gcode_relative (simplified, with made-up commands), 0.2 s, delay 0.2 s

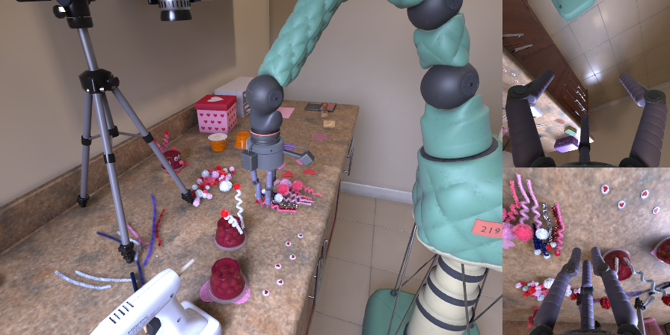R 325 -549 79, 1 0 -100, 78 63 1, 20. L 491 -63 292, 0 0 -100, 0 100 0, 102. Camera 877 -346 482, -80 -35 -48, -38 93 -4

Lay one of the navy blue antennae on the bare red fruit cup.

T1 G91 G1 X-26.7 Y-23.9 Z-8.3
T2 G91 G1 X0.0 Y-0.4 Z-0.1
